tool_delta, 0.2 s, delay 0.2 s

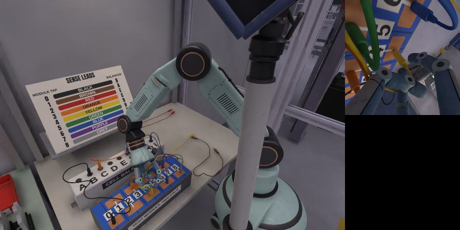R -67 611 449, 35 72 -59, 43 -69 -58, 28, tips 0 28 102, 16 10 147, -16 10 146. Base. Camera 742, 2 54 84, 100 -3 0

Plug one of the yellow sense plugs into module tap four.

R500500500500500500473t500500500i484490492m516491491 B500500500
